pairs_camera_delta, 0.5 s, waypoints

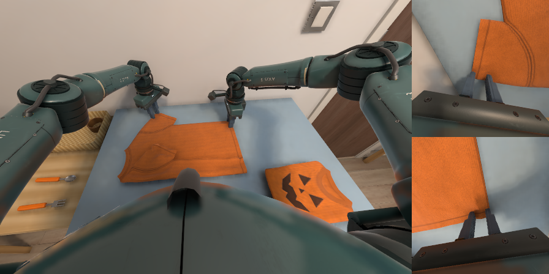R 106 -65 656, 0 62 79, -10 -78 61, 23. L -237 -108 690, 0 62 79, -42 71 -56, 23. Base. Head -6 52. Camera 488, 0 -62 -78

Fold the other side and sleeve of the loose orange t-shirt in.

R: position x=+1 y=+7 z=+0 rotation rx=+0.0 ry=-0.1 rz=+0.0 grip=-9 | L: position x=-2 y=+6 z=+0 rotation rx=+0.0 ry=+0.1 rz=+0.0 grip=-10 | base forward=+0 left=+0 turn_left=+0.0
